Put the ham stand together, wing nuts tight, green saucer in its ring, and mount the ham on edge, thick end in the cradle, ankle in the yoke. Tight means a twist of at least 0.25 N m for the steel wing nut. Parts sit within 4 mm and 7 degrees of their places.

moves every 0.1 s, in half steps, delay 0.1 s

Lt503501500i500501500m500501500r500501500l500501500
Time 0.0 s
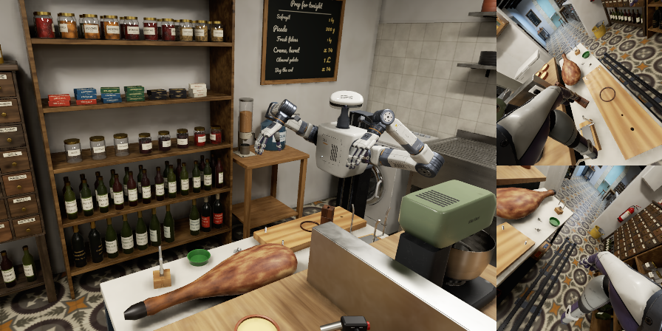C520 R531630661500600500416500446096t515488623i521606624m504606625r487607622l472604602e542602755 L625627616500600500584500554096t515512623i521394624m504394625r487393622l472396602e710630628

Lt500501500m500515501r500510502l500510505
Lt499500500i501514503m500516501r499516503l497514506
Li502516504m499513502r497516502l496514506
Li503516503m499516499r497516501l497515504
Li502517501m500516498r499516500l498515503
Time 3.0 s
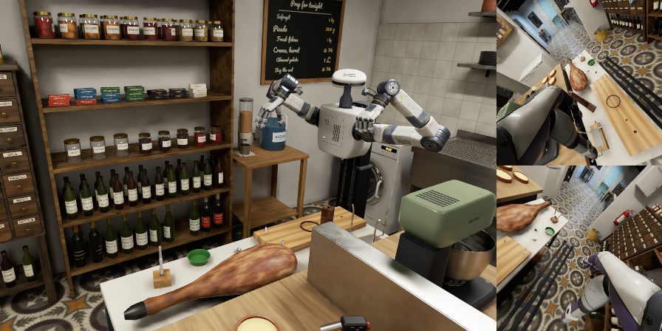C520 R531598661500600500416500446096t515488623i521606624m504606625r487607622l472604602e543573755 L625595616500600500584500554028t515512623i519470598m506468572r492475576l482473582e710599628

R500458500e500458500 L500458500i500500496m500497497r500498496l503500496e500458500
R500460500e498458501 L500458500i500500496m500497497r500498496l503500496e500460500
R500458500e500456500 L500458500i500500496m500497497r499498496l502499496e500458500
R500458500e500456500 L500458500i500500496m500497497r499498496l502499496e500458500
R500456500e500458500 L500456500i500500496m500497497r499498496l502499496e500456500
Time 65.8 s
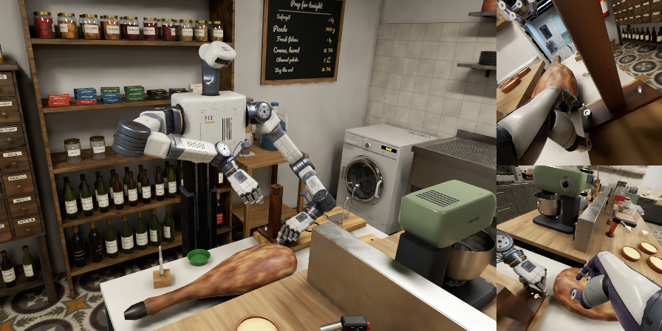C520 R514642543539589524553500415009t515530624i515564626m506543574r490540566l478539559e417576507 L547694563474597502581520555050t515498624i515410625m506456569r490460561l478460555e570646652

R479538499509536509500 L518502509r500500502l500500502
R479538497509536509500e527522501 L510502513r500500502
R479538499511536508500 L506502513r500500502l501500501
R478536499511536508500 L503500512r500500502l501500501
R478536499510534506500 L492500511
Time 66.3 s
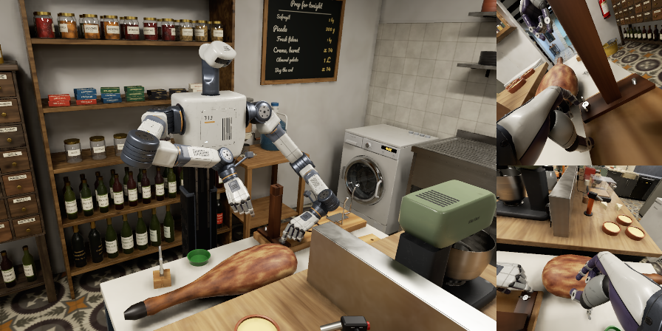C520 R507653543539590519518513402009t515529624i515564626m506543574r490540566l478539559e423586507 L552695566474597500581522554049t515497624i515410625m506457574r490460565l478460558e571644655

R479538499510534506500 L480500509
R479538499511534508500 L477500513
R479536499511536508500 L483500519
R479536499511536508500 L490500525
R479536499511534508500 L495502527i501498500
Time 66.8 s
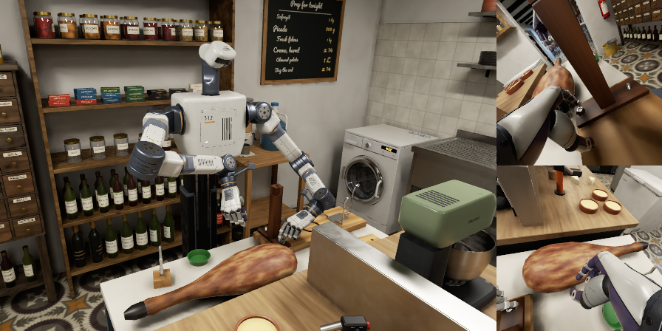C520 R502663542539591515487522403009t515529624i515564626m506543574r490540566l478539559e426593508 L548695569474597499581522555049t515497624i514410625m506457574r490460566l479460559e570644659

R478536501510534506500 L504500527
R480536500508536507500 L512500525i502501501
R479536499509536509500 L518502520
R479538499511536508500 L524502513i502504501
R479538499510534506500 L527502505i502506501
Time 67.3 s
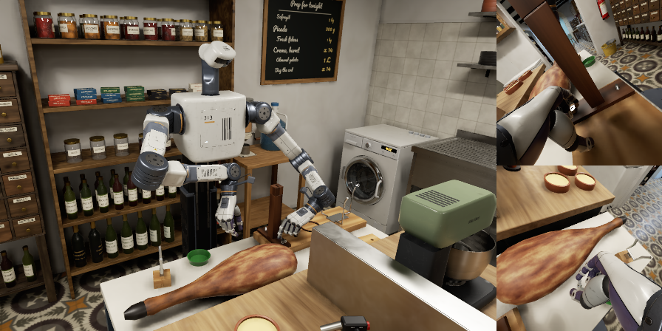C520 R496673541537592511455528415009t515529624i515564626m506543574r490540566l478539559e427602510 L550695575474597499581522555052t515497624i515405625m506457574r490460566l479460559e571643664

R479536499510534506500 L530500497i501507501
R481536498511536508500 L526500490i500508501
R481538498511536508500 L523502483i499509501
R481538498511534508500 L517502474
R480536496510534506500 L509500472i498505500
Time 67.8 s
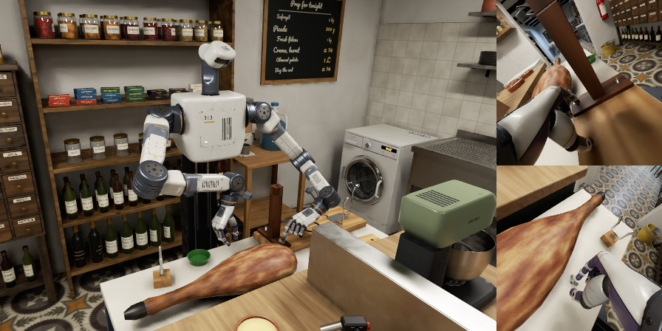C520 R490683541534594508428531438009t515529624i515564626m506543574r490540566l478539559e426611513 L555695574474596500581522554049t515497624i518409626m506457574r490460566l479460559e572642661

R479536497510536506500 L497500470
R479538497512536507500 L490500474i497498499
R479538497512534507500 L482500480i497496499
R481534498510532506500 L478500486i497493499
R488520499506520504500 L475500494i498491500
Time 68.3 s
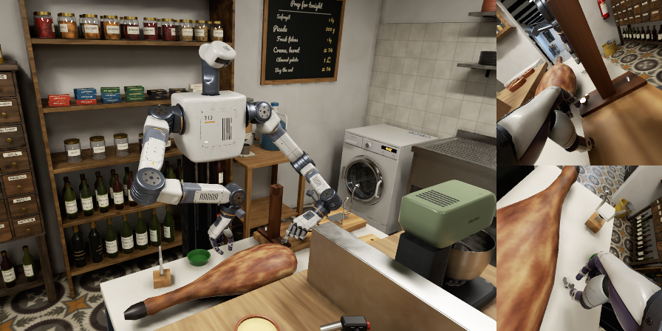C520 R485693540529595507410530469009t515529624i515564626m506543574r490540566l478539559e422618516 L554695568474596500581522554045t515497624i515418626m506457574r490460566l479460559e571644656

L472500502i499489500
L474500510i500491499
L478500519i501493499
L485500525i502494499
L493500528
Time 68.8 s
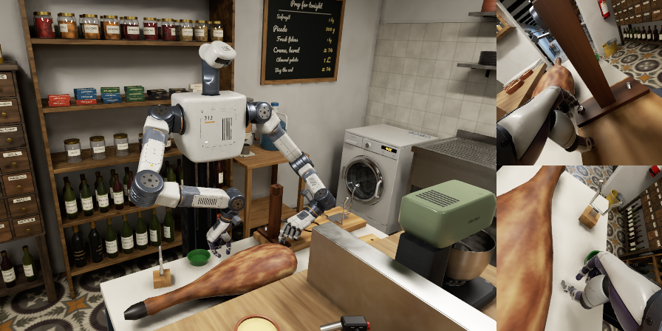C520 R483696540528596507407529478009t515529624i515564626m506543574r490540566l478539559e421620516 L548695568474597500581522555050t515497624i513408625m506457574r490460566l479460559e570645658

Li502499500
Li502502501
L501500502i502504501
Li502505501
Li502505501
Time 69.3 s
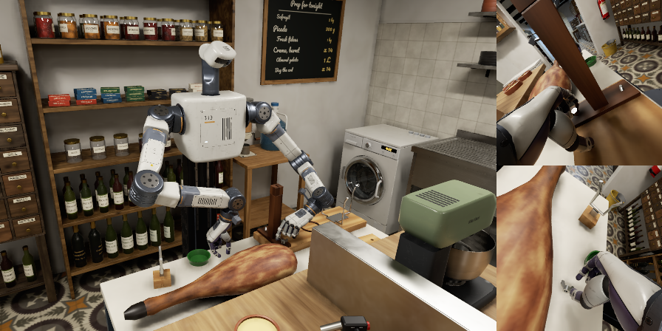C520 R483696540529596507407529478009t515529624i515564626m506543574r490540566l478539559e421620516 L547695572474596499581522555052t515497624i514404625m506457574r490460566l479460559e570644662

Li502506501
Li501506501
R504512503 L503502507
R512530506 L510502517i500505501
R512536507498500501500 L518500520
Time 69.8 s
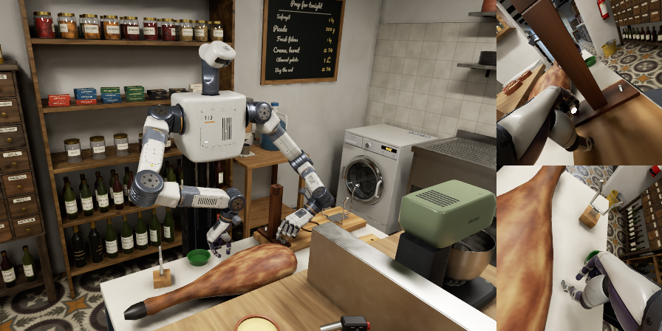C520 R483697540529596507407530478009t515529624i515564626m506543574r490540566l478539559e422620517 L547695573474596500581522555050t515497624i516407625m506457574r490460566l479460559e570644662

R512532506 L525500515i500506500
R510526502 L528502507i500506500
R507522501 L528502498
R505516502 L524500491
R504512503 L523500483
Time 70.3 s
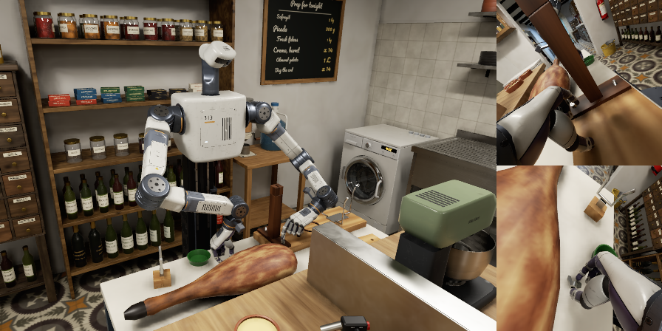C520 R486705541528596506407529477009t515529624i515564626m506543574r490540566l478539559e426624519 L553695575474596500581522554049t515497624i516409625m506457574r490460566l479460559e572642664

R503508501 L516500483
Li498503500
Li498501500
Ri500502500 Li498500500
Li498498500
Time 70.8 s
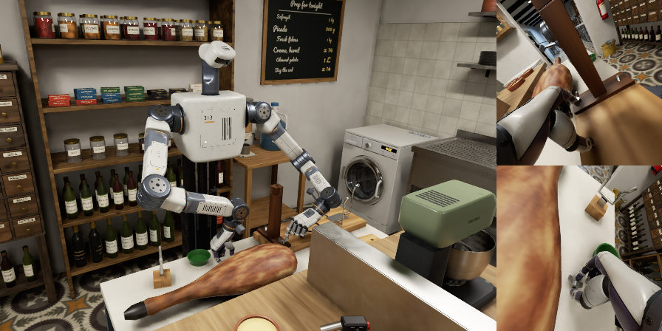C520 R486706541528596506407529477009t515529624i515563625m506543574r490540566l478539559e426625520 L556695573474596500581522554047t515497624i516413626m506457574r490460566l479460559e572642661

Rt499505500i500497500
Ri500498501 Li498497500
Rt500504500i500498501
Rt500504500i500497500 Li498497499
Rt500504500i500496500 Li499496499
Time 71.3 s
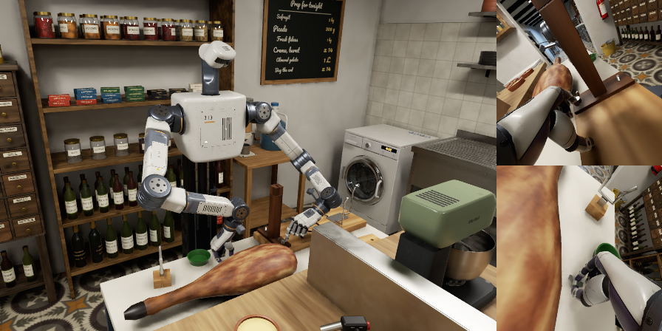C520 R486706541528596506407529477003t515534624i516560625m506543574r490540566l478539559e426625520 L556695573474597500581522554048t515497624i515412626m506457574r490460566l479460559e572642661

Rt500504500i500496500
Rt501504498i501497499m500500499 Li499496499
Rt501509497i501493497m500500497r500500498l501500498 Li499495499
Rt502514495i502488495r500500497
Rm500500497r500500497l501500497
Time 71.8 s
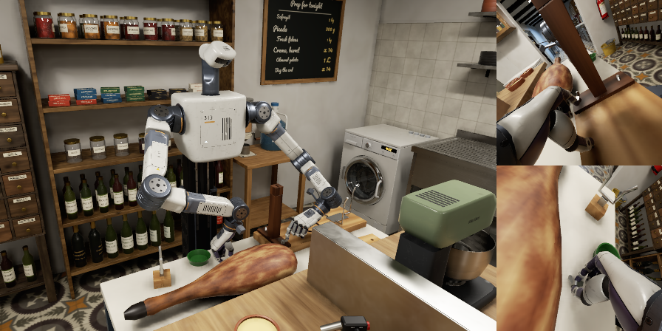C520 R486706542528596506407529477000t515536624i516557625m506543573r490540565l479539559e426625520 L556695573474597500581522554048t515497624i515411625m506457574r490460566l479460559e572642661

Rm500500497r500500497 Li499495499
Rm500500497r500500497l501500498
Rm500500497r500500497l500500498 Li499494500
hold
Rm500500497r500501497l500500498
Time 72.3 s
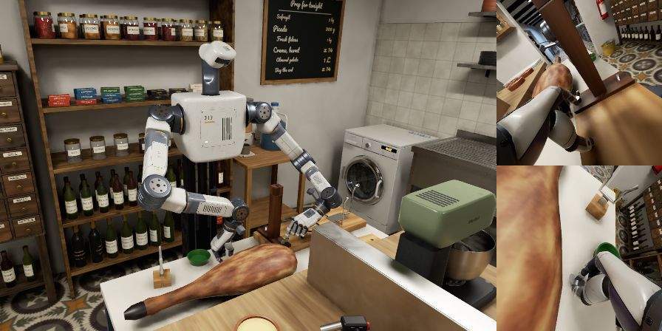C520 R487706542528596506407529477000t515537624i516556624m506544568r490540560l479539555e426625520 L556695573474597500581522554049t515497624i515410626m506457574r490460566l479460559e572642661

L498498496
R500496500m500500497r500501498l500501498 L499498489i499495499
R500490500 L499498478
R501482497m500501497r500501499 L496498473
R499480498 L492498473
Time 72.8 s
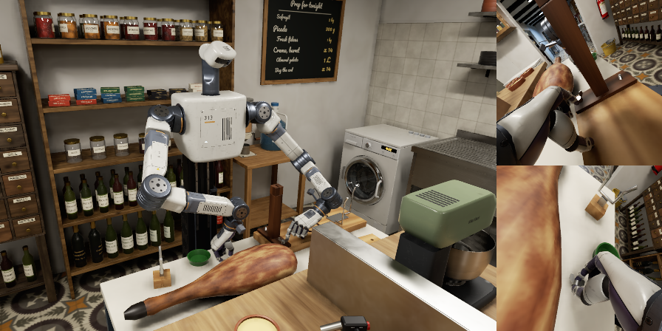C520 R487705542528596506407529477000t515537624i516556624m507544565r490541557l479540552e426625520 L556695571474597500581522554050t515497624i515409626m506457574r490460566l479460559e572643659

R499468498r499501499l500501499 L483500477
R500450496501500497500 L474500483
R499432485500496491500 L472500491
R497418470499492483500r500501499l500501499 L471500498
R497410457498490477500 L473500508i501497499
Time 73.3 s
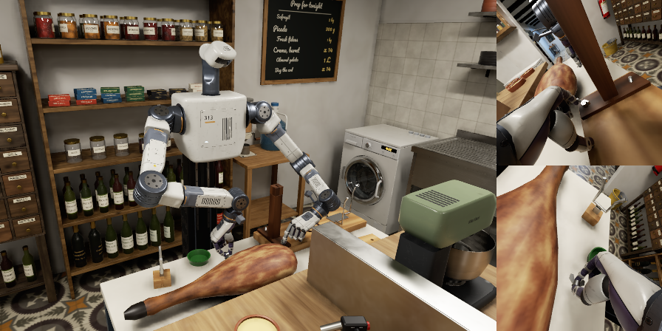C520 R487694540531595507408532476000t515537624i516556624m507545563r490542556l478541551e423619516 L552695567474597500581522555050t515497624i513408625m506457574r490460566l479460559e571644655

R498408450499488474500 L477500517
R498408450500488471500 L484500523i502498499
R498406450500488471500 L491500524i502499499
R498408450498488472500 L499500527i503501500
R500408449498486472500 L507500525
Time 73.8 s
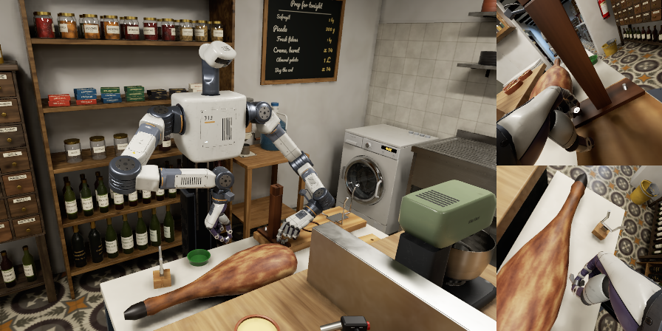C520 R487668527552585510422553467000t515537624i516556624m507545563r490543556l478542550e405605511 L548695571474597499581522555051t515497624i514406624m506457574r490460566l479460559e570644660

R500408449498486472500 L515500522i502503501
R500408449498488472500e438454509 L521500517i502504501
R500408449498488472500 L527502510i501506501
R500408449498488472500 L528502502i501507502
R500408449500488471500 L528500493i500508502
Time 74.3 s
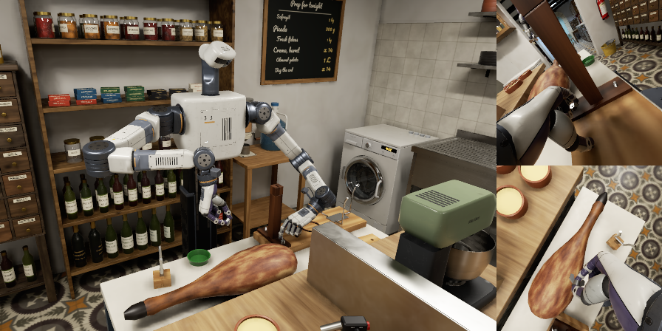C520 R488643514571569516442570457000t515537624i516556624m507545563r490543556l478542550e387593513 L551695575474596500581522554052t515497624i516404624m506457574r490460566l479460559e571643664

R501410451499488470500 L525500484i499508501
R503414454498486468500 L520500477i499508501
R505420460498486468500 L511502473i498506500
R505428469499486465500 L503500470
R506436475499484465500 L495500471i497500500
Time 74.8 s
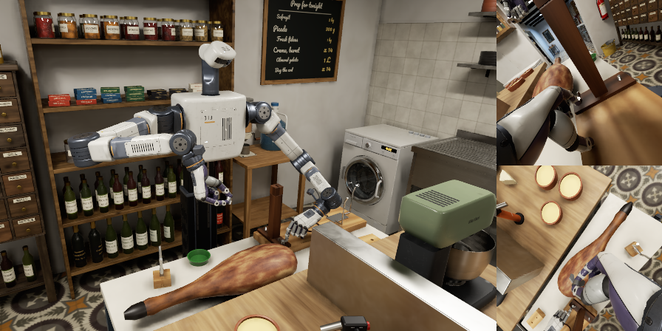C520 R489618502585547525470582451000t515537624i516556624m507545563r490543556l478542550e376588518 L556696572474596500581522554047t515497624i517414626m506457574r490460566l479460559e572643659

R504444480497484466500 L485500474i497497500
R506448484497486466500 L478500482i497494500
R504464489499490474500 L481500489i498493499
R500484496 Li499491499
Li500491499
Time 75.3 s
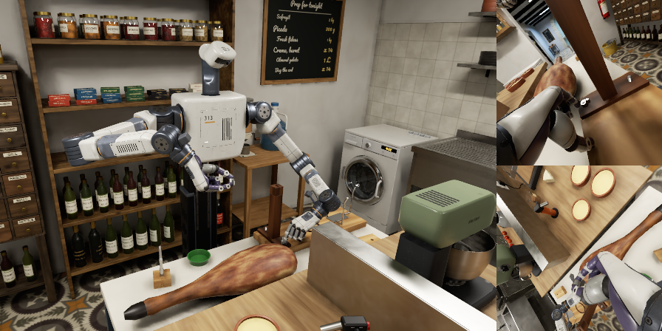C520 R491602497591521536501585447000t515537624i516556624m507545563r490543556l478542550e370589521 L553696567474597500581522554046t515497624i514416626m506457574r490460566l479460559e571645655

R500500500501500497500 Li500491499
Li501492499
R500500500500500500500
R500494500500498496500 L494500501
R503476496499492483500 L484500503
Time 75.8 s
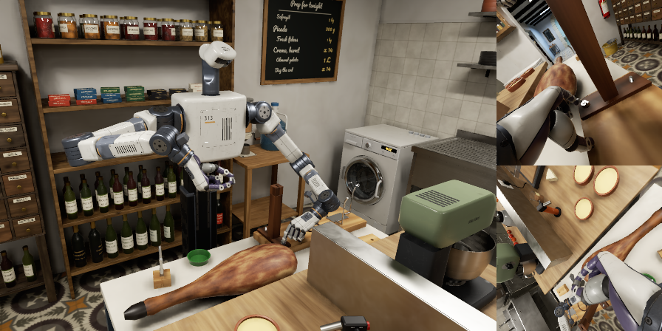C520 R491601497591519537503585448000t515537624i516556624m507545563r490543556l478542550e370589521 L553696566474597500581522555050t515497624i514408625m506457574r490460566l479460559e571645655

R506462493497488470500 L477500507i502497499
R506458495497486466500e495508504 L477500513i502497500
R507460497499484465500 L481500520i502498500
R508462498499484465500 L490500525
R511466504499484465500 L498500528i501501500
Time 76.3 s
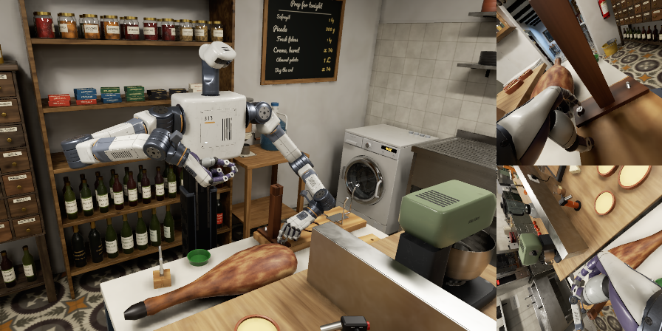C520 R492592496588497547530580448000t515537624i516556624m507545563r490543556l478542550e369592522 L548696569474596500581522555051t515497624i515405625m506457574r490460566l479460559e570645659

R512470507499486465500 L507500525
R514476511497486466500 L513502523i501504501
R513482514497486466500 L519500517i501505501
R514488520499484465500 L526500512i501506501
R514498529499484465500 L529502504i501507501
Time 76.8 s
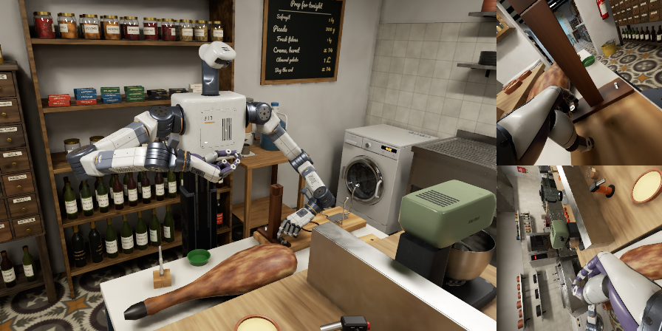C520 R495583499576471559561565454000t515537624i516556624m507545563r490543556l478542550e373602522 L550696575474597500581522555052t515497624i515404625m506457574r490460566l479460559e571643664

R518512542499484465500 L527502496i500508501
R520528557497486466500 L524500486i500509501
R519544568498486468500 L521500479i499508501
R518558576499486470500 L514500473i498506500
R518566580500488471500 L504500471
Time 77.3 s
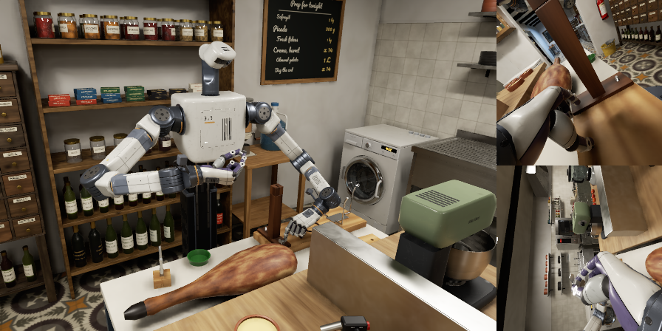C520 R498587512554452569583541463000t515537624i516556624m507545563r490543556l478542550e381622526 L556696573474596500581522554048t515497624i517411626m506457574r490460566l479460559e572643661

R517568583500488471500 L497500470i497500500
R517566583498488472500 L488500475i498497500
R520568584498488472500t503512496e544572561 L481500478i498495500
R515556570498490477500 L476500487i498494499
R507532539498494487500 L473500495i498492499
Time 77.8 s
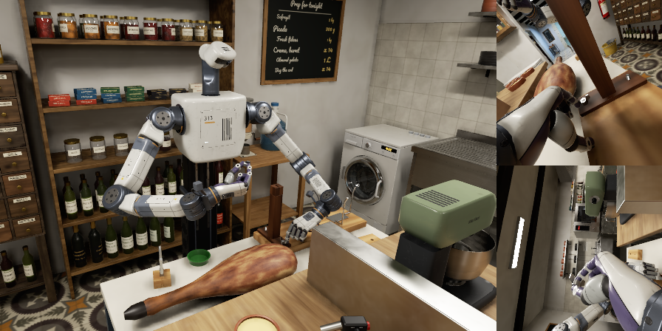C520 R502605535531441574595516473000t515537624i516556624m507545563r490543556l478542550e391645542 L554696567474596500581522554046t515498624i515417626m506457574r490460566l479460559e571644655

L474500501i499490499
L482500500i501491499
Li501492499
Li502494500
hold
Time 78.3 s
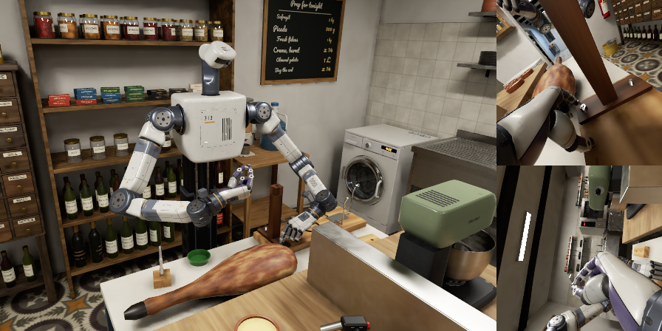C520 R503609539526440575596511475000t516538624i516556624m507545563r490543556l478542550e394649546 L550696567474597500581522555050t515498624i513408625m506457574r490460566l479460559e570645656

Li502499500
Li502502500
Li502503500
hold
L499500503503494501500t500489501i501502501
L495500504508482503500t500486501
L495498503511472504500t500488500i500502501
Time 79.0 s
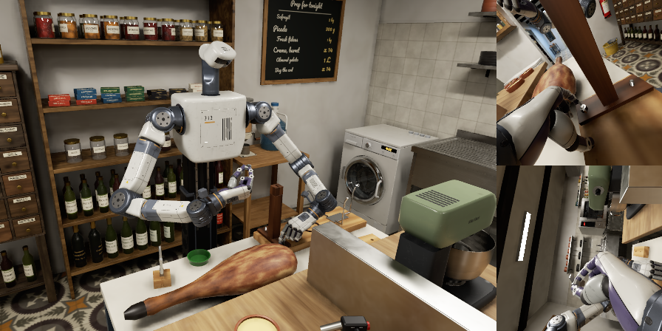C520 R503609539526440575596511475000t516538624i516556624m507545563r490543556l478542550e394648546 L550696567473596500580522556049t515495624i515405625m506457574r490460566l479460559e570645656

L494496501513468505500t500492499i500501500
L494496501514466507500t500492500
L494498501514466507500t500492500i500499500e499494522
L493498499516466506500t500492500
L491496500516468506500t500498500i500502500
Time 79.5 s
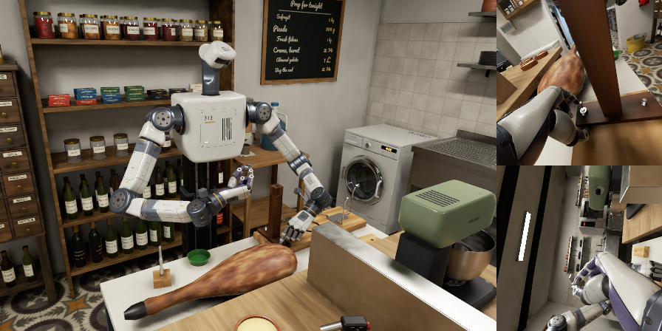C520 R503609540526440575596511475000t516538624i516556624m507545563r490543556l478542550e394648546 L548695567468595503558517579032t515478625i515406625m506457574r490460566l479460559e569645662

L490496498513468505500t501493498i501515501m500500499r500499499l500500499
Rt501512496 L490496498513466505500t500498500i500507500m500499500r500500501l500500501
L490496498513466505500i500510499r500500501
L492498497514466507500i499509499m500500501
L494498496513470505500t500499500i500512500
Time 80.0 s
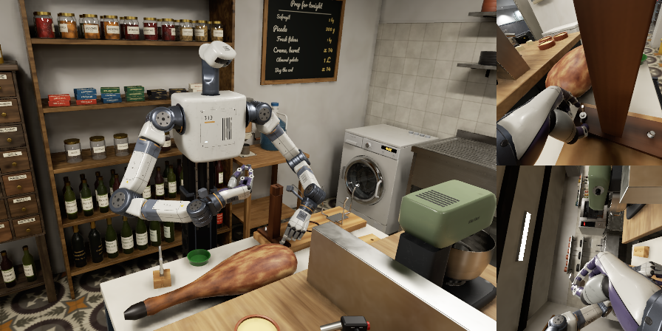C520 R503609540526440575596511475000t516538624i516556624m507545563r490543556l478542550e394648546 L545694567461592505527506596020t515473624i515419625m506456574r490460566l479461560e567645668

L494498496510480502500t500498500i500512500
L496500495505490502500i500508500
L497500495t501483495i502515496m500500498r500500498l500500498
L499500494t499500500i500503500m500499500r500500499l500501500
L500500496t501490497i502511497m500500499r500500499l500500499
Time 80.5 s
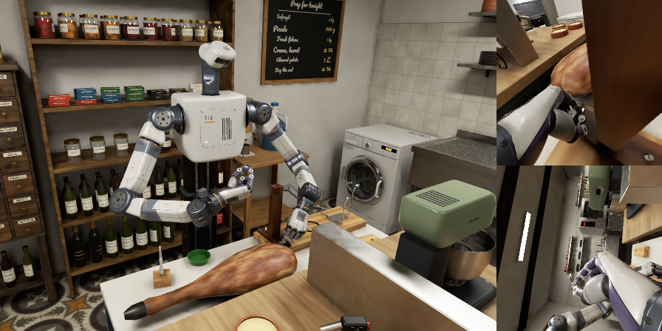C520 R503609540526440575596511475000t516538624i516556624m507545563r490543556l478542550e394648546 L543694566458591506514500599007t516468624i516435625m506457574r490460566l479460560e566646668

L500500496500506500500t501485495i502515495m500500497r500500497l501500497
L499502494499518498500t500489497i501510497l501499497
L499500494499530498500t499497500i500503500m500500497r500500497
L497500495499536498500t498501500i499497501m500500497r500500497l501499498
L497502495499538498500t498502500i499495501m500500497l500500498
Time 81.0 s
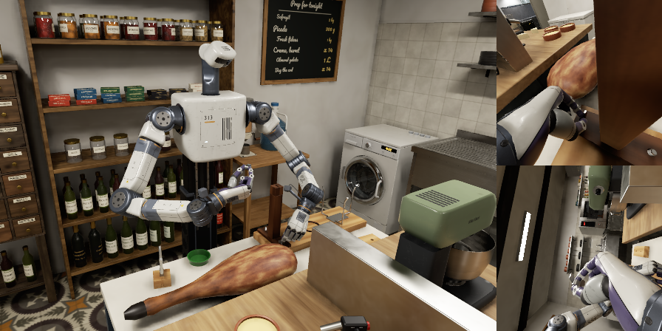C520 R503609540526440575596511475000t516538624i516556624m507545563r490543556l478542550e394648546 L543694565460591511526500597000t517462622i517445622m506456570r490460562l479460556e568646663

L498502496499538498500t498500500i499497501m500500497r500500497l500500498
R500500500 L499502498499538498500t498500501i500498502r500499498l500499498
L499502498499536498500t498501501i500498501r500498499l500499499
L498502496499538498500m500500501r500499501l500500501
L498502496499538498500m500500502r500500503l500501502
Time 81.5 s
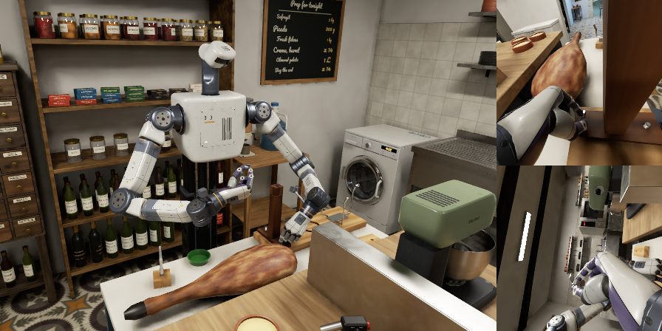C520 R503609540526440575596511475000t516538624i516556624m507545563r490543556l478542550e394648546 L543694564467592522557500582000t518464623i516441624m507456566r490459559l479459553e571645653

L499502498499538498500m500500503l501501503
L497502499499538498500t496501501i499499501m500500503r500500503
L497502499497536499500m500500503
L499502498497536499500t496501500r500500502l500500501
L499502498499538498500t496505500i500498500m500500502
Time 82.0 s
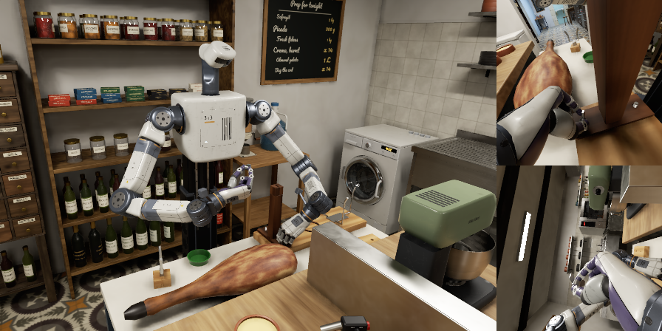C520 R503609540526440575596511475000t516538624i516556624m507545563r490543556l478542550e394648546 L543694564478593531581500558003t519465624i515438625m507457570r490459563l479460557e572644642

L499502498499538498500l500501501
L499502498498538501500
L499502498498538501500r500500501l500500501
L497502499497536499500
L497500499499538498500m499500501
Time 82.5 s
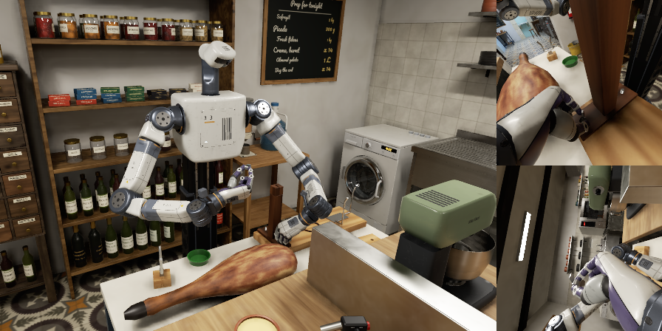C520 R503609540526440575596511475000t516538624i516556624m507545563r490543556l478542550e394648546 L542694564490593535596500527006t520468624i515437625m507457572r490459564l479461558e571643631

L499500498499538498500
L500502500498538501500
L498502501498538501500
L498500501498538501500e504484467
L498502501498538501500e511476466
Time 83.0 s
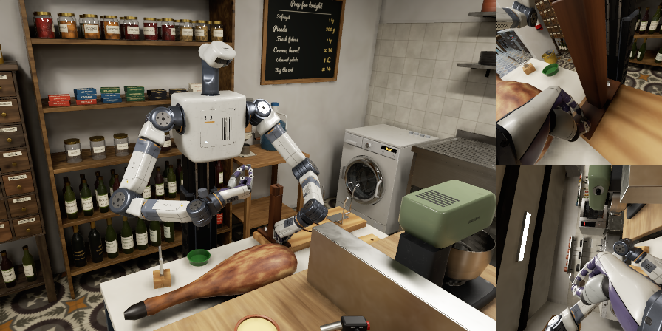C520 R503609540526440575596511475000t516538624i516556624m507545563r490543556l478542550e394648546 L542694564502594534600500494007t522468624i515436625m506457573r490459565l479461558e570641622

L498502501498538501500e511474466
L498500501498538501500e509474467
L499500503500538500500e507474468
L501502502500532500500
L501502502500518500500e502488486
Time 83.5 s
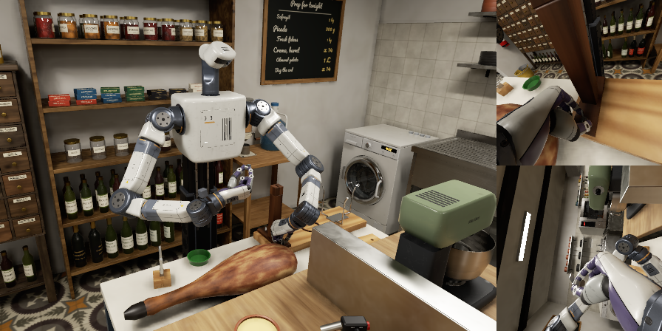C520 R503609540526440575596511475000t516538624i516556624m507545563r490543556l478542550e394649546 L542694564513595530592500461007t524469624i515436625m506457573r490459565l479461558e573634614

hold
hold
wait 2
Lt492503500i500499500
Lt491509501i500494501r500501501l500500501
Lt490516501i500487501m500500501
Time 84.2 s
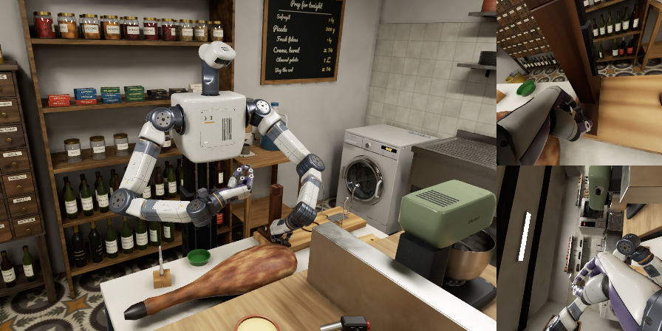C520 R503609540526440575596511475000t516538624i516556624m507545563r490543556l478542550e394649546 L542694564515595528589500455008t525469624i515436625m506456573r490459565l479461558e573633612

Lt490518500i500484500
Lt489517499i500483500
Lt494509499
Lt498503500i500498500
Lt500499500
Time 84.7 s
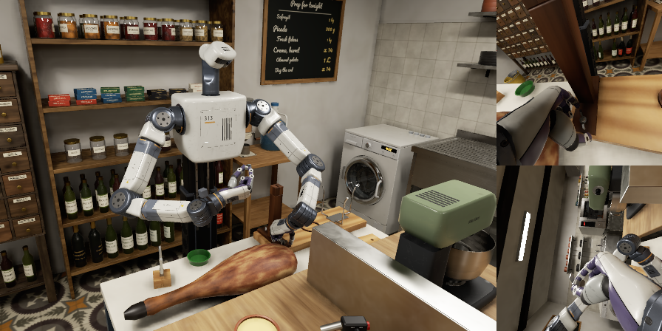C520 R503609540526440575596511475000t516538624i516556624m507545563r490543556l478542550e394649546 L542694565515595529589500454038t514490624i515417625m506456574r490460566l478461559e573633612

L499496498500496500500t501498500i500501500
L501492497500486500500
L500486496500482500500
L497478495500488500500
L495466489
